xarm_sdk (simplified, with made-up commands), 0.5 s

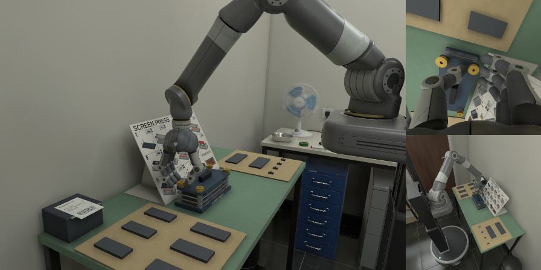R 576 203 99, 0 0 -100, 98 18 0, 29, tips 0 -27 176, 30 25 178, 0 25 178, -30 25 178. Base. Camera 89 968 481, 46 -85 -24, -88 -48 2
arm.set_servo_cartesian([576.5, 203.4, 99.5, -180.0, -0.1, 100.2])
arm.set_gripper_position(159)
arm.move_thumb(0.0, -26.9, 176.2)
arm.move_index(30.3, 24.6, 177.8)
arm.move_middle(0.0, 24.9, 178.4)
arm.move_ring(-30.3, 25.0, 178.1)
base.move(0.0, 0.0, 0.0)

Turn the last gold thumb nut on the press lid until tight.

arm.set_servo_cartesian([576.8, 203.8, 99.7, -180.0, 0.1, 162.5])
arm.set_gripper_position(161)
arm.move_thumb(0.0, -27.1, 176.2)
arm.move_index(30.3, 24.4, 177.8)
arm.move_middle(0.0, 25.6, 178.3)
arm.move_ring(-30.3, 25.0, 178.7)
base.move(-0.1, 0.0, 0.0)
